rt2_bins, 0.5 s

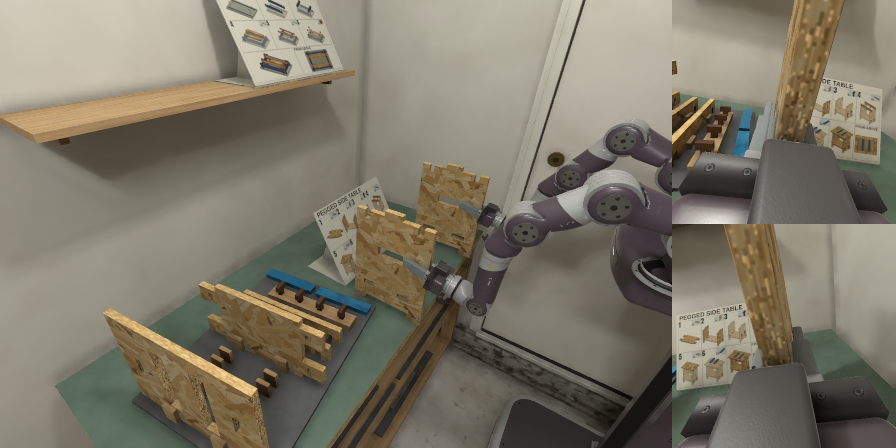R 606 -232 1032, 98 0 20, 0 -100 0, 22. L 610 235 1033, 98 -1 18, -1 -100 1, 22. Base. Camera 279 1041 1678, 52 -68 -52, -80 -61 0

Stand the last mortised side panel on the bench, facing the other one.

0 127 128 127 129 128 128 153 128 128 127 129 128 128 154 128 128 128
